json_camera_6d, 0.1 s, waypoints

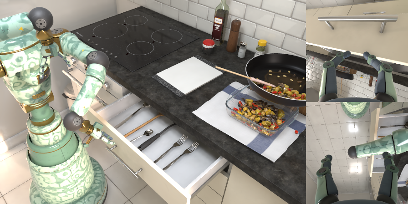R -317 -105 899, 2 76 65, 74 -45 51, 83, tips 0 -50 96, 0 49 97. L -156 147 1046, 69 46 56, -43 -37 82, 21, tips 0 16 96, 0 -16 97. Camera 907, -2 -76 -65
{"right": {"position": [-0.317, -0.105, 0.899], "rotation": [-0.676, -0.468, 0.569, 0.737, -0.446, 0.509], "gripper": 0.083, "thumb": [0.000, -0.050, 0.096], "index": [0.000, 0.049, 0.097]}, "left": {"position": [-0.156, 0.147, 1.046], "rotation": [-0.589, 0.806, 0.060, -0.425, -0.372, 0.825], "gripper": 0.021, "thumb": [0.000, 0.016, 0.096], "index": [0.000, -0.016, 0.097]}}

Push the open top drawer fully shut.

{"right": {"position": [-0.317, -0.105, 0.899], "rotation": [-0.677, -0.467, 0.569, 0.736, -0.446, 0.509], "gripper": 0.083, "thumb": [0.000, -0.049, 0.096], "index": [0.000, 0.049, 0.097]}, "left": {"position": [-0.167, 0.170, 1.049], "rotation": [-0.568, 0.821, 0.059, -0.417, -0.349, 0.839], "gripper": 0.021, "thumb": [0.000, 0.016, 0.096], "index": [0.000, -0.015, 0.097]}}
